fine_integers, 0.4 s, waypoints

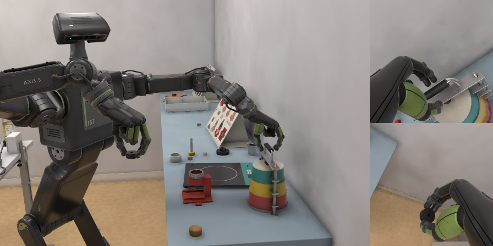R 489 -301 350, 1 0 -100, 94 35 1, 21, tips 16 27 124, 24 63 126, 6 64 126, -11 43 56, -22 42 51. L 641 253 218, 6 4 -100, -83 -55 -7, 36, tips 15 -22 124, 24 -72 125, 6 -73 126, -10 -41 63, -22 -40 57. Base. Camera 1086 -1016 664, -51 82 -26, 85 52 -3
48860,-30084,34982,17816,25716,55,2129,1599,2737,12428,2444,6319,12551,630,6413,12562,-1053,4259,5593,-2198,4153,5094,64119,25339,21759,-27147,14542,-588,3566,1483,-2158,12429,2362,-7188,12507,621,-7259,12557,-996,-4111,6330,-2165,-3959,5718,0,0,0

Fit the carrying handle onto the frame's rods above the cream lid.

48852,-30090,34996,17810,25707,34,652,1803,4837,11811,2206,5142,12195,591,5570,12300,-986,4208,5628,-2156,4149,5092,64099,25328,23235,-27154,14537,-590,3752,1483,-2055,12429,2362,-7288,12507,621,-7359,12557,-994,-4094,6592,-2165,-3959,5918,0,3,-2
